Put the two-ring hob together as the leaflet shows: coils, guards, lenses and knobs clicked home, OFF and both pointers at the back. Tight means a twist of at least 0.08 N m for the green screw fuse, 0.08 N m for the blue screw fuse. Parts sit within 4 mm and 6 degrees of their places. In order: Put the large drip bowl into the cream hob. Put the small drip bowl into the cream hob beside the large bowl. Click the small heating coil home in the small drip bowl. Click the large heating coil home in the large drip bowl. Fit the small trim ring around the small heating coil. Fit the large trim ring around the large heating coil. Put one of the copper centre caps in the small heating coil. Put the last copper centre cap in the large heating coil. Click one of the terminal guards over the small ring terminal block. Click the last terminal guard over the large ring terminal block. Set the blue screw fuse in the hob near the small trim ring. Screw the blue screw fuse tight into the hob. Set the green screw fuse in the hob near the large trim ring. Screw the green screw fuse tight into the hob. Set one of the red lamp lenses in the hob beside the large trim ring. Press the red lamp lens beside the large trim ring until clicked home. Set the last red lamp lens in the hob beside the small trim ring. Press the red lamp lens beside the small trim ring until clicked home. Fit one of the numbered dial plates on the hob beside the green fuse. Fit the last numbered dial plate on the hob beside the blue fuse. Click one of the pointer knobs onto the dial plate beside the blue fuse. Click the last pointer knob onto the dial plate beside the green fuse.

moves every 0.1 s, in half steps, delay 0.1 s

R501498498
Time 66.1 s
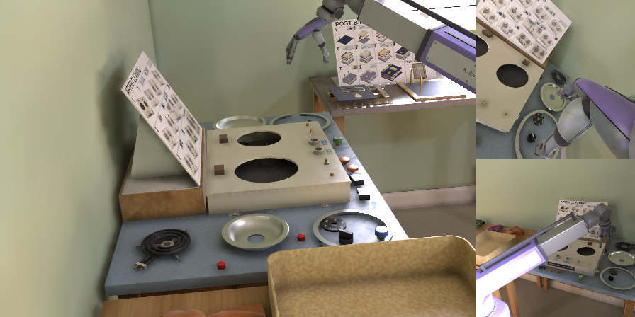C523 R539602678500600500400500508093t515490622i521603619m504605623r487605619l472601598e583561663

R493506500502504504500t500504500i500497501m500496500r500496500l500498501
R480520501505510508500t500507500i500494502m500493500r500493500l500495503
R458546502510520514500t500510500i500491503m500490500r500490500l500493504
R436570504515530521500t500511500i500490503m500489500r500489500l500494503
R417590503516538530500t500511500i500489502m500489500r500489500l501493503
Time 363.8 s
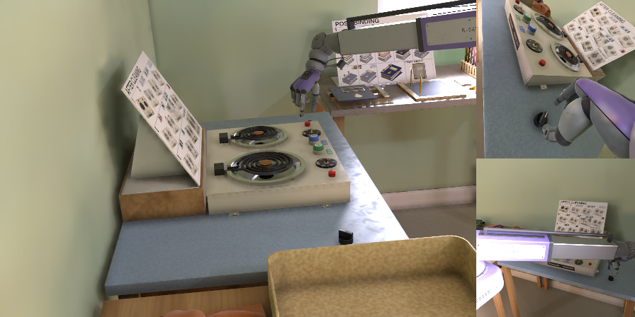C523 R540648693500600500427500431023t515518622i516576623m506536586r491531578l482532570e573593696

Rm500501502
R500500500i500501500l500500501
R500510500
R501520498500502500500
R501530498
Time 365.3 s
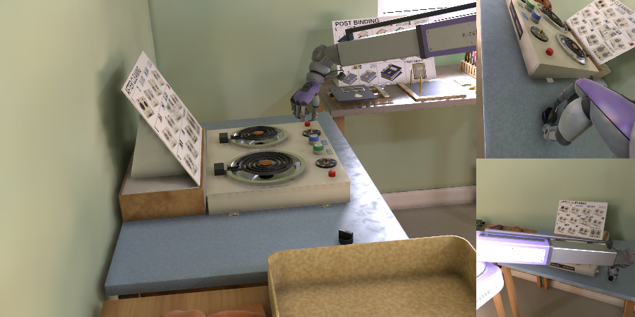C523 R539659693500600500427500432023t515518622i515577623m507537587r491531578l482532570e573602696

Rt500505500i500492500
Rt500504500i501493499
Rt500507498i501492499m500500499
Rt502524492i504476494m500498496r500499496l501500498
Rt505538482i507462485l502499496
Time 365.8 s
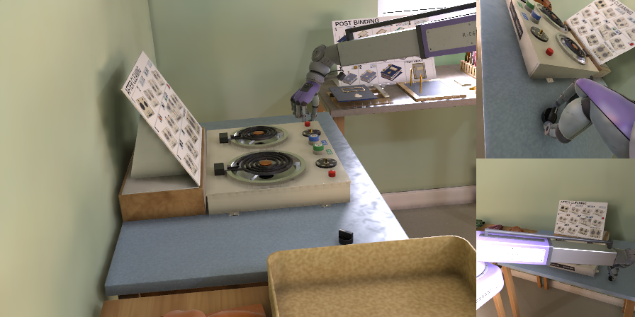C523 R539659693500600500427500432013t515523623i515567623m507537587r491531578l482532570e573602696

Rt506542478i509456479m500498496r500499496
Rt506543477i508456478m500498496r500499496l502500496
Rt506542478m500498496r500499496l501500496
Rm500499496r500499496
Ri509455478m500499496r500499496l501499496
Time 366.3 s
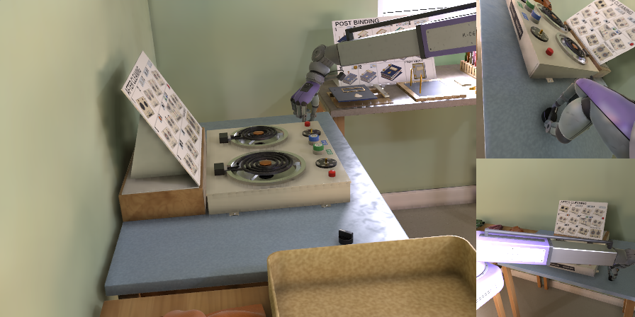C523 R539659693500600500427500432009t515526622i515566623m507534582r491530574l483531565e573602696

Rm500499496r500499496l501500496
R500496500m500499496r500499496l501500496
R500494500m500499496r500499496
R502482494500502500500m500499496r500500496l500500498
R500464486500506500500
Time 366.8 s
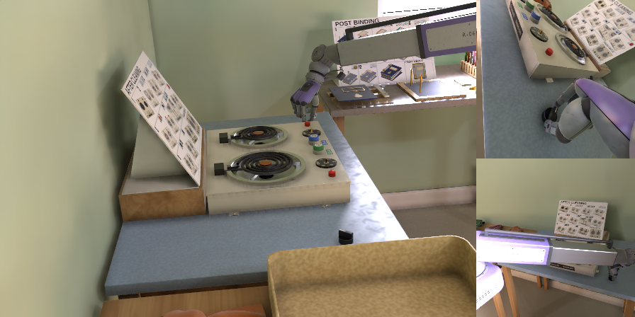C523 R539658693500600500427500432008t515526622i515566623m507532576r492529569l484531559e573602696

R498448466500512500500m500500497r500500496
R498436441499522502500
R497432417499530502500
R495430404500536500500m500500498r500501497
R494436396500538500500
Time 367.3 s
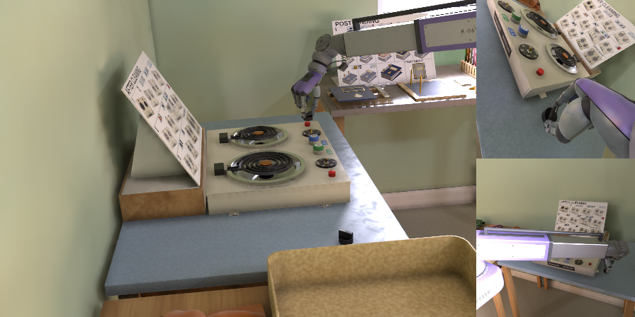C523 R539646683500600500418500443008t515526622i515566623m507532572r492528565l483531556e576591683

R494446391500540500500
R492460387500542500500
R492476383499544502500
R494490391499540502500
R495506404499534502500
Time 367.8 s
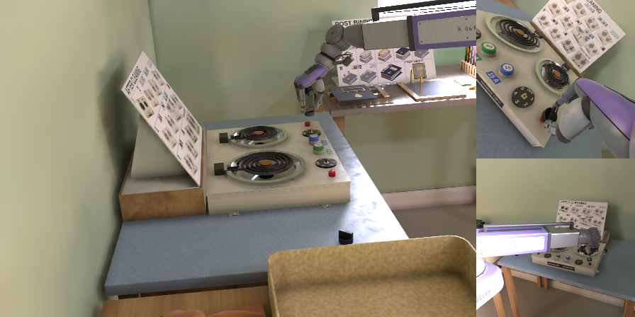C523 R537634655500600500403500476008t515526622i515566623m507532570r492529564l483531556e582580649

R497514431500526500500
R498518463500514500500
R500514486
hold
R500502500499500502500
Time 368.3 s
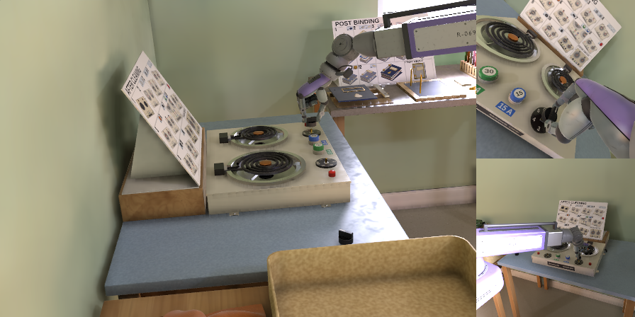C523 R536637640500600500400500495008t515526622i515566623m507532570r492529564l483531556e585582631

hold
R502498501500500500500
hold
hold
R500506500
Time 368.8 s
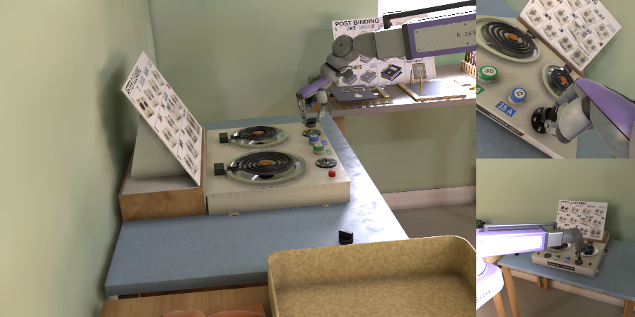C523 R536637640499600500400499495008t515526622i515566623m507532570r492529564l483531556e585583631

R500512500
R500518500
R502520501
R502516501
R500512500
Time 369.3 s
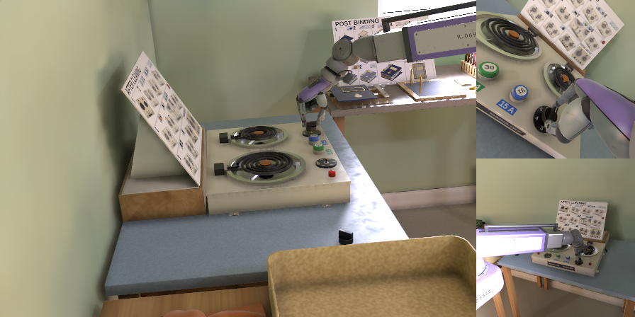C523 R536641640500600500400500495008t515526622i515566623m507532570r492529564l483531556e585585632

hold
hold
hold
R503506499
R503510499
R503512499
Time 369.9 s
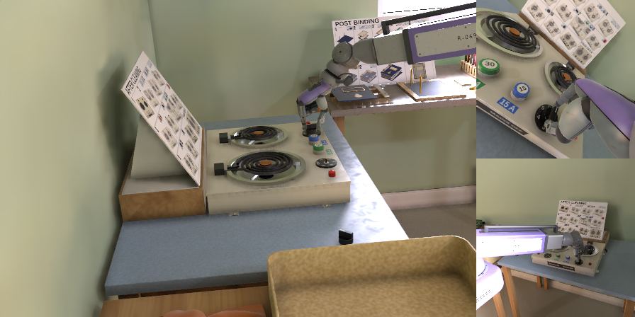C523 R536642640499600500400499495008t515526622i515566623m507532570r492529564l483531556e585587632

R500516500
R500520500t506540479
R500522500
R500526500
R500528500
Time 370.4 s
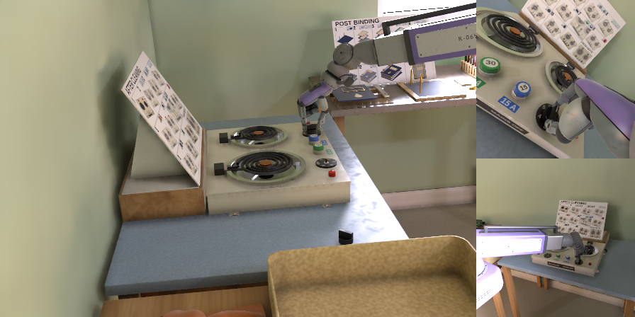C523 R537643640499600500400499495007t515527621i515567623m507532570r492529564l483531556e585588632

hold
hold
R499522502
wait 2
R499510502
R499498502
R499494502
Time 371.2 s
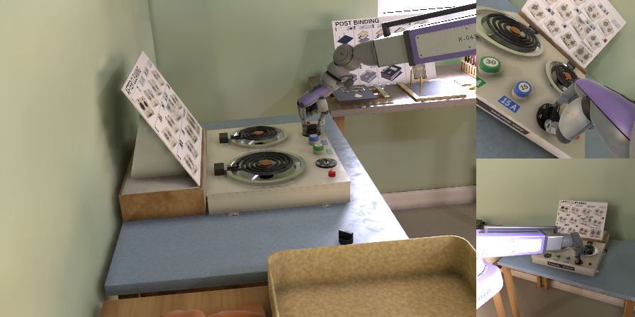C523 R537644640499600500400499495007t515527621i515567623m507532570r492529564l483531556e585588632

R500494500
R500494500
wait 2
R500496500t502523492i504475493r500500499
Rt500501500i500501500r500500501l500500501
Rt500500499r499500500l500500499
Rt500500499i500501500r500500499l500500499
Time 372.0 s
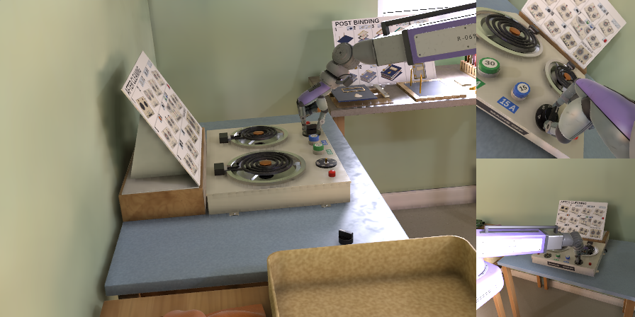C523 R536643640499600500400499495010t515524622i515567623m507532570r492529565l483531556e585587632

R500496500i500501500r500500499l501500500
R501492498t500500499l500500501
R503484499t500497500i500505500m500500501r500500501
R503474499t500494500i500507500m500500503r500501507l500499505
R502464501t500495500m500502511r500501506l500500507
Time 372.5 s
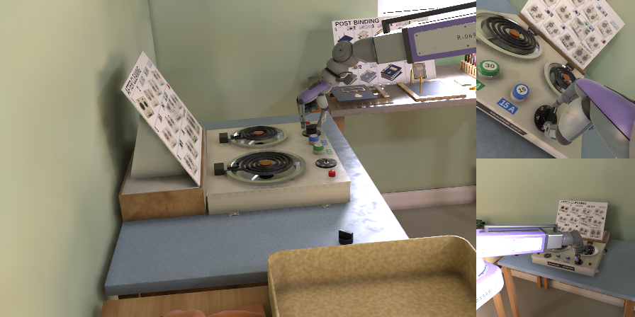C523 R536641640499600500400499495013t515523621i515570623m507532570r492529564l483531556e585586631

R500460500t500498500i500503500m500502508l500501510
R500472500r499502508l500502510
Rt500501501i500499500m500501506r499501503
Rr499501503l500501505
Rm499501505r500500502
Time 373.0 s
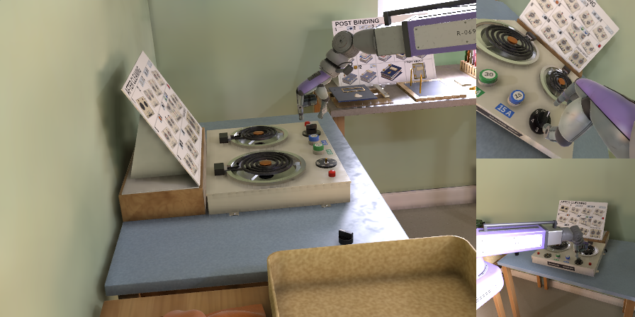C523 R536634640500600500400500495021t515519622i515575623m507534581r491531576l482532568e585580631

Rt500501500m499501503r500500502
R502500489500498500500t500503500i500497500m499502503l500501502
R501502472500496500500t500505500i500496500
R501502439500488500500t500505500i500496500
R503504404500482500500t500501500i500499500
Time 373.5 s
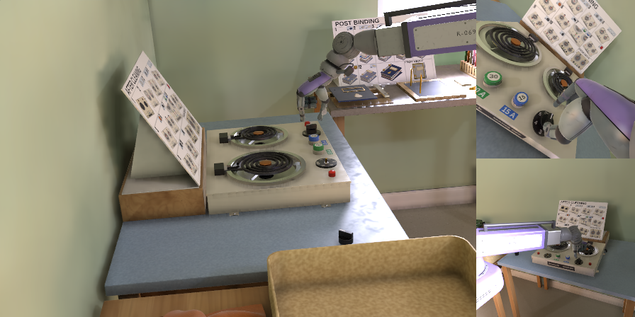C523 R536635636500600500400500493016t515522622i515572623m506536586r491531578l481532570e585580630

R503506378500476500500t501511497i501489498m500500499r500500498l501500499
R504508362500474500500t500501500i500499500m500500501r500500499l501500500
R501508358498472499500t500507498i500494499m501500500
R496508359498472499500t502519493i503481495m501499497r500499497l501499498
R488508361497472501500t499498501i499503501m500501500r500500501l500500501
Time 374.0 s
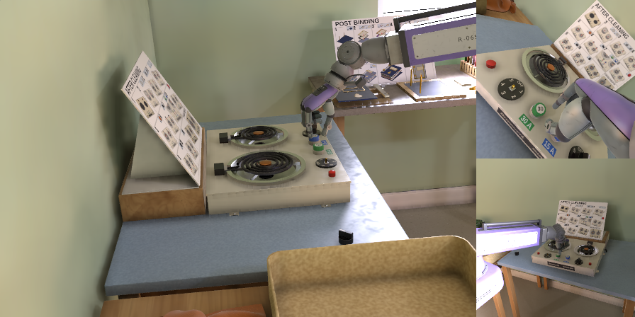C523 R537637608500600501403500474008t515528621i516567623m506536587r491531577l482532570e586581609

R484508359497470501500t500501500i500501500m499500500r499500500l500500501
R487508358497470501500t499487504i498513502m500501502r500501501
R491508356498472499500m500500501
R498508356497472501500
R506508351497472501500
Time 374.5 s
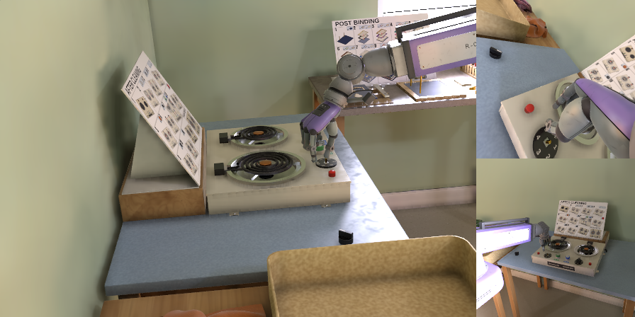C523 R535639573500600501413501451008t515529621i516567622m506536586r491532578l481532570e581583585

R514508354497472501500
R522508355497472501500
R521508357497472501500
R516508358498472499500
R508512367498474499500
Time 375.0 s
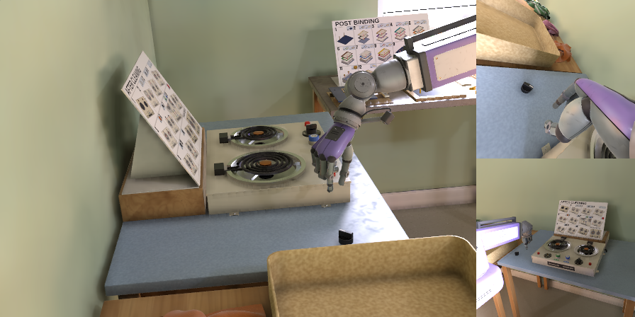C523 R539641532500600501429500430011t515526622i516568622m506536587r492532578l481532570e581585560

R504518388497478501500
R502520420497484501500
R502520456497490501500
R501516484
R499508497
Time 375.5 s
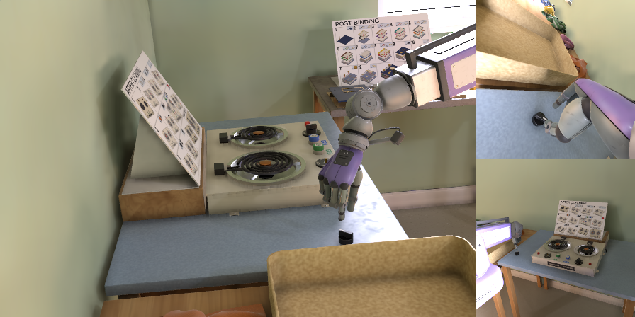C523 R540646511500600500440500420011t515526622i516568622m506536587r492532578l481532570e577589542

hold
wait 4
R501496503
hold
hold
R502498504
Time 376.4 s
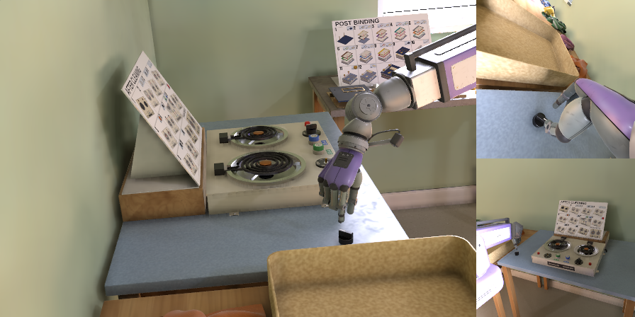C523 R540647510500600500440500420011t515526622i516568622m506536587r492532578l481532570e577590542

hold
R501498503
R501506503
R502522501
R503536502500498500500
R503544502
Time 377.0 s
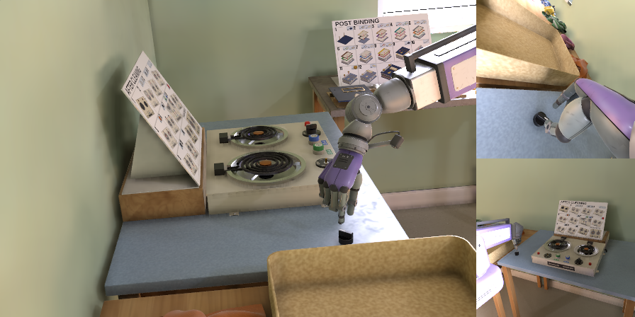C523 R540649511500600500440500420011t515526622i516568622m506536587r492532578l481532570e577591542

R503540502
R502530501
R502514501
hold
R501500503
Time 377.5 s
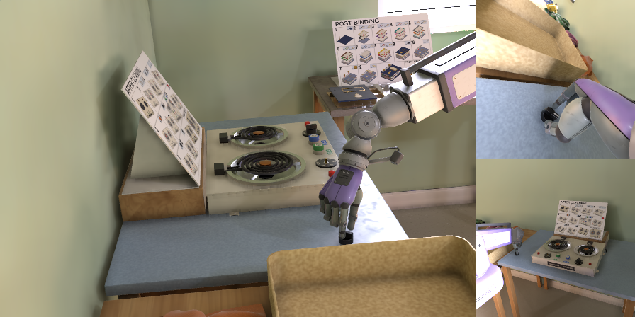C523 R540657511500600500440500420011t515526622i516568622m506536587r492532578l481532570e577599542

Rt500502500i500503501
Rt500506500i499500500
hold
Rt500505500i500495500
Rt499504500i500498500
Rt499504500i500498500
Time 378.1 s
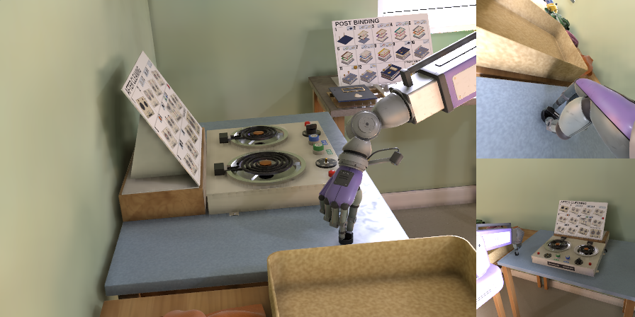C523 R540658511500600500440500420005t515532622i515567623m506536587r492532578l481532570e577599542

Rt500504500i501496500
Rt500504500
Rt500503500
Rt500504500i500496499
Rt500504500i500495499
Rt500504500i500496499
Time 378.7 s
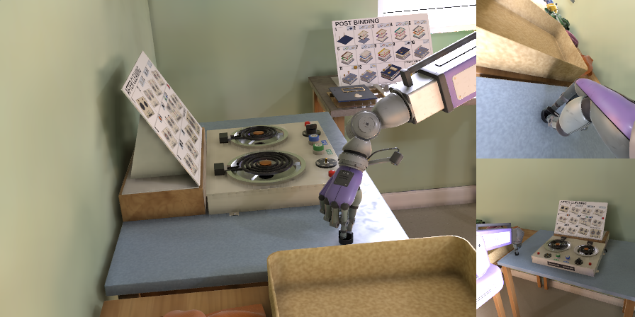C523 R540658511500600500440500420000t515538622i516562622m506536587r492532578l481532570e577599542

Rt501507497i500499500
Rt503523488i503482494m500499496r500499497l501500497
Rt506535477i507467485m500498496r500499496l502499496
Rt506536475i508461480m500498496r500499496
Ri508461480m500498496r500499496l502500496
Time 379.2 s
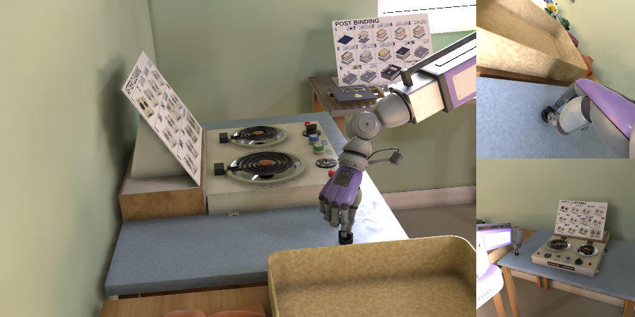C523 R540658511500600500440500420000t516542621i516561622m506536585r492531576l482532568e577599542

Rt505535477m500498496r500499496l502500496
Rm500498496r500499496
Ri508461479m501498496r500499496l501499496
hold
Rm501499496r500499496l500499496
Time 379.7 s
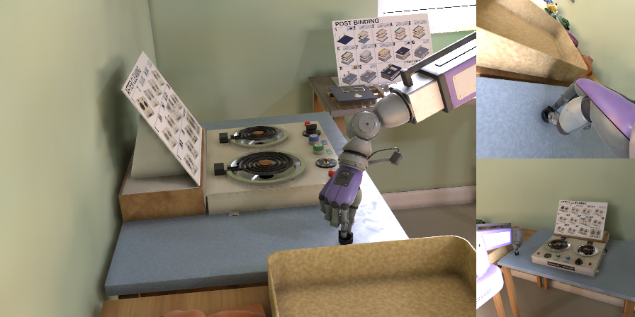C523 R540657511500600500440500420000t516542620i516561622m506535582r492530572l484531563e577599542

R502496501m500499496r500499496l500500497
R502492501
R502482511500498500500m500499496r500500496
R501470527500494500500m500499496r500500496l500501499
R501460553500488500500
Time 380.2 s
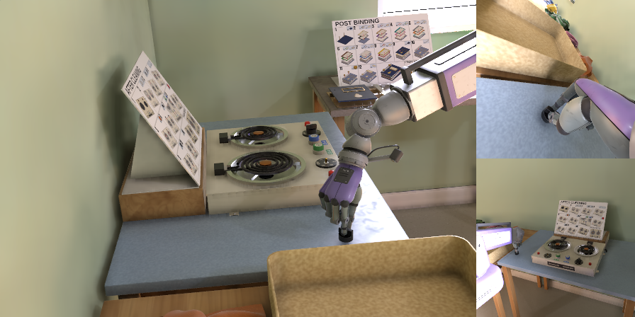C523 R540656511500600500441500419000t515542621i516560622m506535579r492529567l483530558e577598542

R500454581500482500500m500499496
R500454603500476500500m500499496
R500452614500474500500
R501452620501472498500m501499496
R501454620501472498500
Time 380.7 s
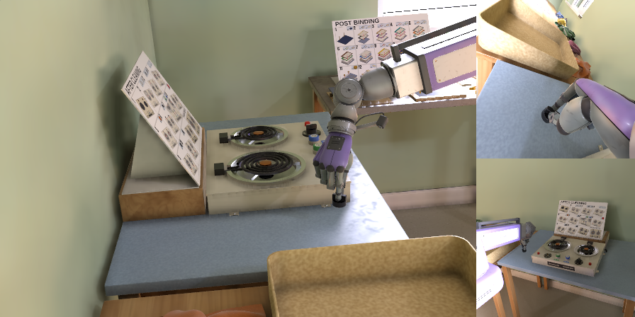C523 R540644534499600500456499410000t515542621i516560622m506534573r492529564l483531556e574589560

R502456623501472498500
R502462623501472498500
R501468624501470498500
R501476624501470498500
R500484617501472498500
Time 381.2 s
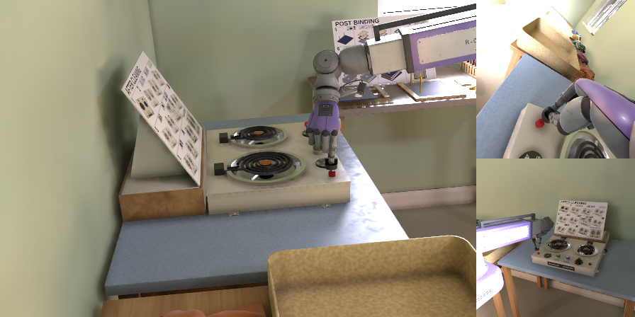C523 R540635565500600499480499402000t514543620i516560622m507533571r492529564l483531556e567581586

R501496601501476498500
R502508575503484499500
R502516542503490499500
R501514517t510534478
hold
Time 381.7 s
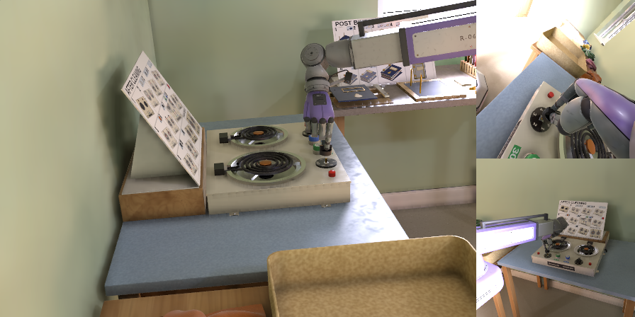C523 R540636583500600500496500400000t512543620i517560622m507533571r492529564l483531556e561581604

hold
hold
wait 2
R501500498
hold
Rt512534477
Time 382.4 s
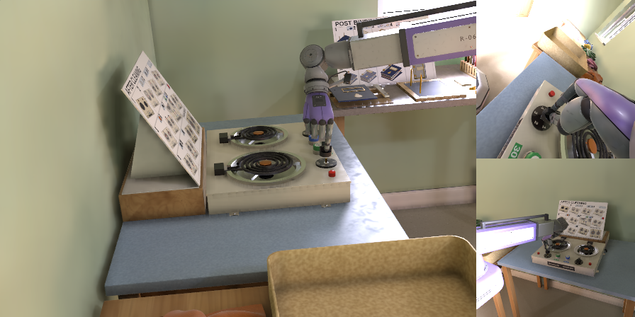C523 R540636584500600500496500400000t512543620i517560622m507533571r492529564l483531556e561582604

hold
hold
R503504499498506499500
R503510499499510497500
R504516500499510497500
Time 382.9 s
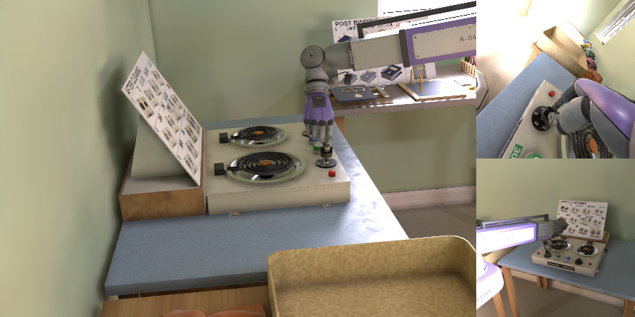C523 R540637583501600500493500400000t516542621i517560622m507533571r492529564l483531556e561582604

R502518501
R502516501t505535477
R500518500
hold
Rt504536475i508463480
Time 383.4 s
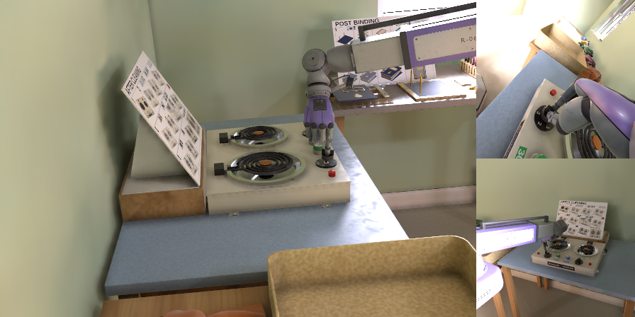C523 R540639583502600500490500400000t518542621i516560622m507533570r492529564l483531556e562584605

hold
hold
R498510499
R498502499
R500496500
R500490500
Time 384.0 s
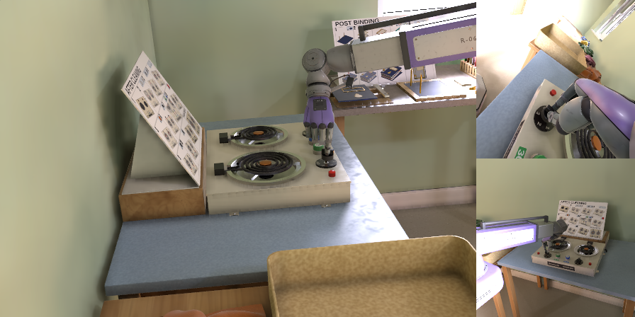C523 R540639583502600500490500400000t518543620i516560622m507533570r492529564l483531556e562584604

R500490500
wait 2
R502498501
hold
R503498502502500504500
R502500504502498511500
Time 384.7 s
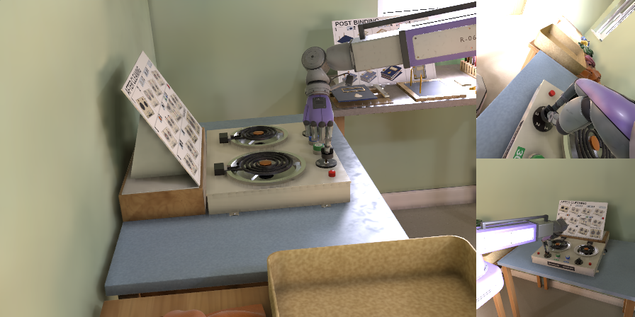C523 R540637583502600500490500400000t517543620i516560622m507533570r492529564l483531556e562583604

R503504502503496514500
R502512501502496511500
R502516501
R502514501
R502510501
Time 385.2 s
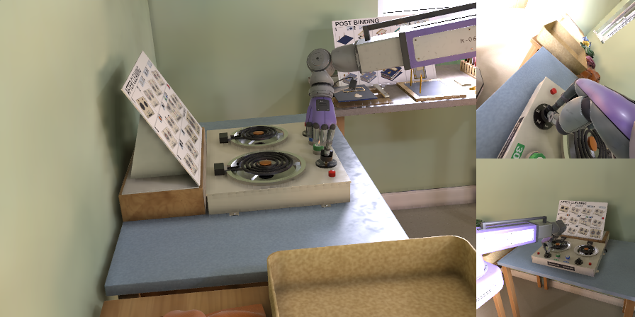C523 R540640584494600502492501400000t517543620i516561622m507533570r492529564l483531556e565584604

hold
hold
hold
R501502503
R501508503500498500500
R501510503
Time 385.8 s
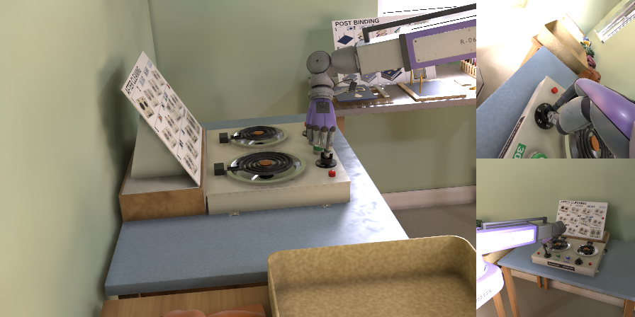C523 R540641584494600502492501400000t517543620i516561622m507533570r492529564l483531556e565585604

R503512502
R502516501
R502520501
hold
hold
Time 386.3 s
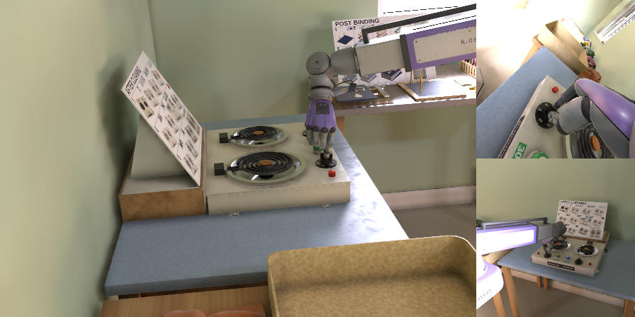C523 R540642584494600501493501400000t517543620i516561622m507533570r492529564l483531556e564586604

R503506499
R503496499
R503492499
R504490500
hold
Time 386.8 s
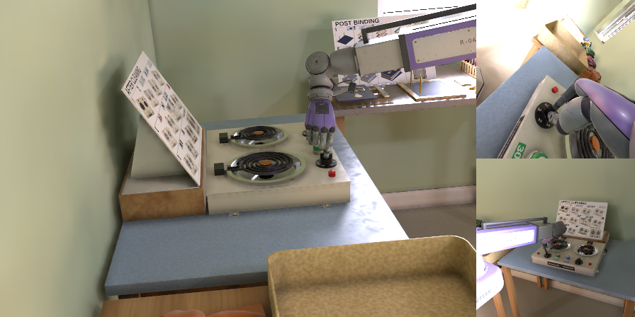C523 R540641584494600501493501400000t517543620i516561622m507533570r492529564l483531556e564586604

hold
Rt502520490i503479493
Rt500499500i500499500r500500501
Ri500501500r500501500
Rr500500499
R502494501t500500499i500500499r500500499
R502492501i500501500
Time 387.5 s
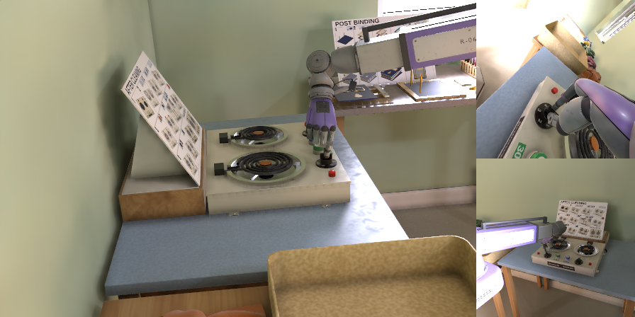C523 R540640584494600502493501400000t516540621i516563622m507533570r492529565l483531557e565585604

R502480501t500495500i500504500m500500501r500500501
R504464500t500491501i500508500m499502505r500500505l499501504
R514426500t499489501i500508500m499501510r499501509l500500506
R526394500t499492501i500505500m499500510l500500510
R532392502t499495501i499501500m500501509r499502508l500501507
